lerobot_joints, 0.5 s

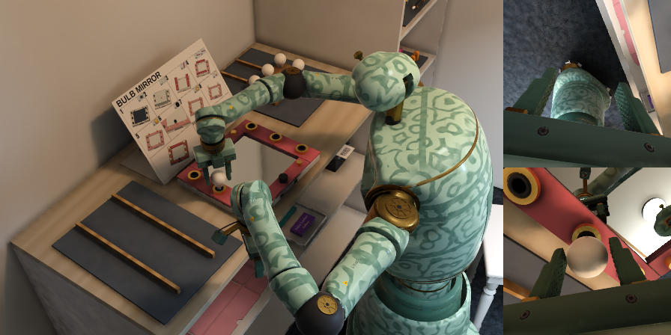R joints 110 3 -89 61 -124 113 80, 614 -2 867, -2 1 -100, -86 -51 1, 52. L joints 121 73 -87 127 146 -124 -52, 425 315 929, 1 0 -100, 49 -87 1, 72. Torso joints 172. Base. Camera 172 1141 2029, 21 -70 -68, -97 -24 -5
{"right_j1.pos": 109.6, "right_j2.pos": 3.3, "right_j3.pos": -89.1, "right_j4.pos": 60.7, "right_j5.pos": -124.3, "right_j6.pos": 112.9, "right_j7.pos": 79.6, "right_grip.pos": 47, "left_j1.pos": 120.9, "left_j2.pos": 73.1, "left_j3.pos": -86.8, "left_j4.pos": 127.3, "left_j5.pos": 146.4, "left_j6.pos": -124.4, "left_j7.pos": -51.7, "left_grip.pos": 65, "t1.pos": 171.8, "forward.pos": 0.0, "left.pos": 0.0, "turn_left.pos": 0.0}

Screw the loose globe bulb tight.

{"right_j1.pos": 113.3, "right_j2.pos": 3.2, "right_j3.pos": -95.9, "right_j4.pos": 60.6, "right_j5.pos": -114.6, "right_j6.pos": 106.9, "right_j7.pos": 13.2, "right_grip.pos": 47, "left_j1.pos": 120.9, "left_j2.pos": 73.1, "left_j3.pos": -86.8, "left_j4.pos": 127.3, "left_j5.pos": 146.4, "left_j6.pos": -124.4, "left_j7.pos": -51.7, "left_grip.pos": 65, "t1.pos": 171.8, "forward.pos": 0.0, "left.pos": 0.0, "turn_left.pos": 0.0}
